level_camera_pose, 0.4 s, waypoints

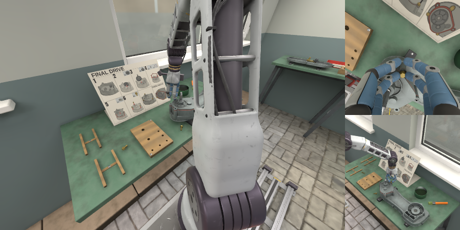R 0 364 608, -6 100 -2, 25 4 97, 4, tips 18 -9 146, 18 10 145, -18 13 146, -18 -13 147. Base. Head -39 40. Camera 490, 0 64 77, 100 0 0
R500591402494600498525504597004t500500500i500500500m500500500r500500500 B500500500 E500500

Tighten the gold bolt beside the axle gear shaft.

R502591405499600505591499542000t500506497i500490495m500487494r500516494
